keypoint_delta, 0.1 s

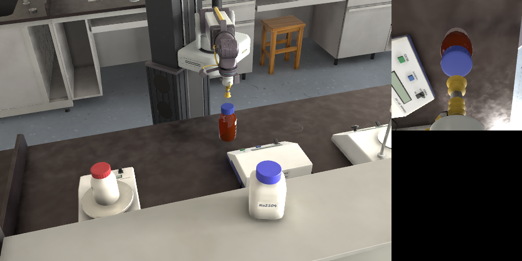R 88 791 1306, 0 100 0, -28 0 96, 40. Camera 1837, -2 59 81, 100 4 0

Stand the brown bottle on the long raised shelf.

R501525499489500538511500461
